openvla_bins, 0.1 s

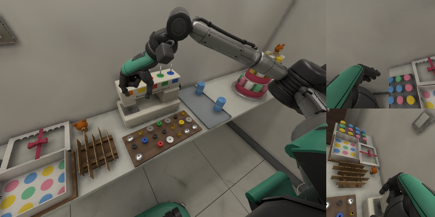R -83 -46 393, -6 70 72, -99 -11 3, 31, tips 15 15 124, 15 78 125, 6 43 74, -10 41 66, -22 39 59. L -510 88 116, -5 69 73, 81 45 -37, 96, tips 15 12 123, 21 -106 124, 4 -106 125, -13 -107 122, -28 -104 102. Base. Head -24 39. Camera 511, 5 -70 -72

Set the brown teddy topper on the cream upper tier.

128 128 128 128 128 128 82 128 128 128 128 128 128 128 128 128 128 128 128 128 128 128 128 128 128 128 128 128 255 128 128 128 128 128 128 128 128 128 128 128 128 128 128 128 127 134 129 128 128
